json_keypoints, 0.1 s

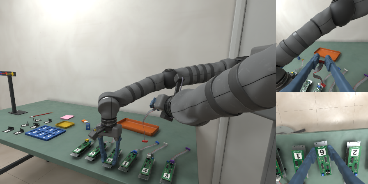R 688 -147 31, 0 0 -100, 93 -36 0, 31. L 493 -149 273, 12 -96 -25, -91 -1 -41, 16. Camera 626 400 430, -10 -98 -18, -100 9 2
{"right": {"points": [688.3, -146.8, 151.2, 664.3, -137.4, 31.2, 712.3, -156.1, 31.2]}, "left": {"points": [478.3, -33.7, 302.7, 476.0, -149.3, 265.7, 509.2, -149.0, 280.5]}}

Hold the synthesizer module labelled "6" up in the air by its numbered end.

{"right": {"points": [688.7, -147.1, 171.6, 679.2, -143.4, 51.6, 698.3, -150.8, 51.6]}, "left": {"points": [475.1, -33.5, 296.7, 482.6, -150.1, 267.5, 501.6, -149.0, 274.8]}}
